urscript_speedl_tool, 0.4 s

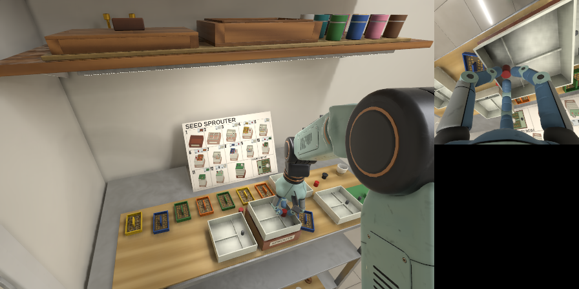R 232 565 439, 2 100 1, -79 1 62, 19, tips 0 -18 147, 15 8 147, -16 9 147. Base. Head -16 34. Camera 662, 0 56 83, 100 0 0

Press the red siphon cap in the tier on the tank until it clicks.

speedl(in_tool([0.001, 0.002, -0.006, 0.00, 0.00, 0.00]), a=5)
rq_move(210)
set_thumb([0.000, -0.006, 0.000])
set_index([0.008, 0.005, 0.000])
set_middle([-0.008, 0.003, 0.000])
set_base([0.000, 0.000, 0.000])
set_head([0.00, 0.00])
